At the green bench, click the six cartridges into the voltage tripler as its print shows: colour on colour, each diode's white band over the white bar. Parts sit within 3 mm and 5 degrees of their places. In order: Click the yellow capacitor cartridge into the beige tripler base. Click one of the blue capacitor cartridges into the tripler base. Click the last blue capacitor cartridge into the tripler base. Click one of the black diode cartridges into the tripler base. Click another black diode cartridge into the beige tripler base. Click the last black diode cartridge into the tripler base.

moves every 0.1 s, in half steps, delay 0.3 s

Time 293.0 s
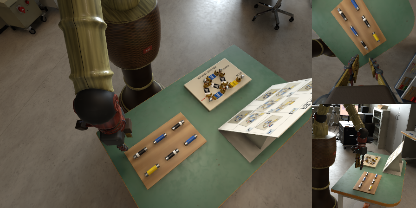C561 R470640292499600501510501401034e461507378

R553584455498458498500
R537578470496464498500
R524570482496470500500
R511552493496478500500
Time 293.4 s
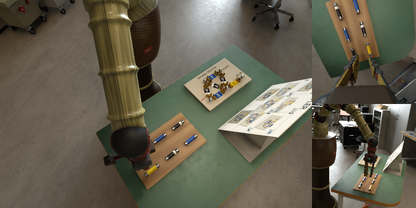C561 R485656280499600502541502409034e470526367

R502536498496486498500
R500518500498492498500
R498506502
hold
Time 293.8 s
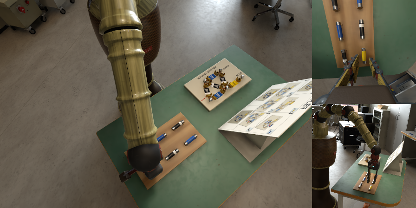C561 R490670275499600501558501418034e474541362

R500496504
hold
hold
hold
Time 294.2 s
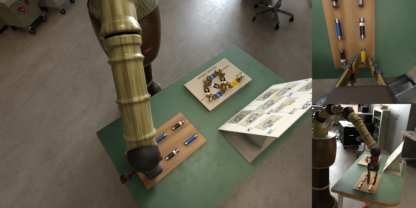C561 R490672275500600500560500420034e473543361

hold
R500494504
R499492506
hold
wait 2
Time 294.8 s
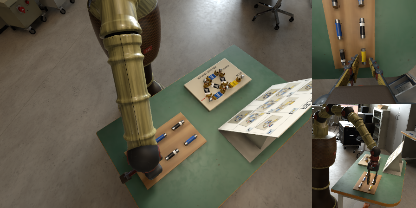C561 R490672275500600500560500420034e473543361

hold
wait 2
R500506504
R500516504
R500528504
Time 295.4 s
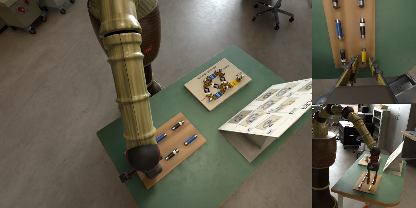C561 R489672276500600500560500420034e473543361

R502532502
R502536504
R502534504498500500466
R500524504
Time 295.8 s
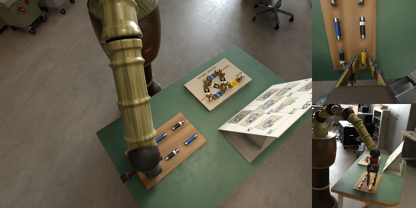C561 R489676275500600500560500420034e473545361

R499516506
R500504502
hold
hold
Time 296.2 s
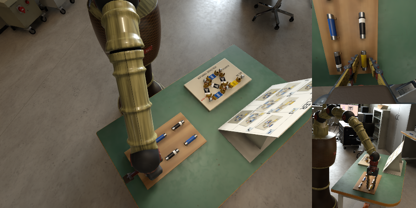C561 R490684276500600500560500420034e474551359

hold
hold
hold
hold
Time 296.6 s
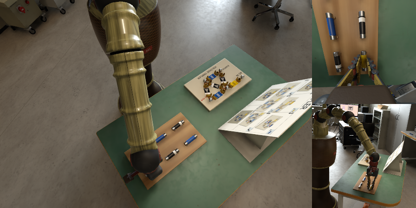C561 R489684276500600500560500420017e474552359

R500480504
R502462504
R509432511
R521416526
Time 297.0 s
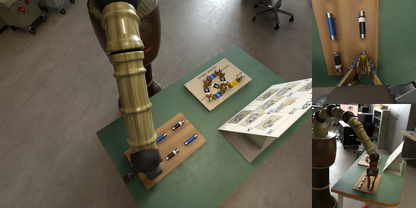C561 R489684276500600500560500420016e474552359

R545412547
R567428569
R582450583
R588468587
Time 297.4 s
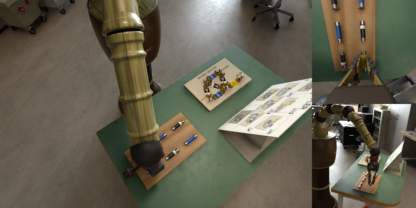C561 R492671278500600499560499420016e474541362

R589484592
R589492592
R589496592
R589496594502500500500
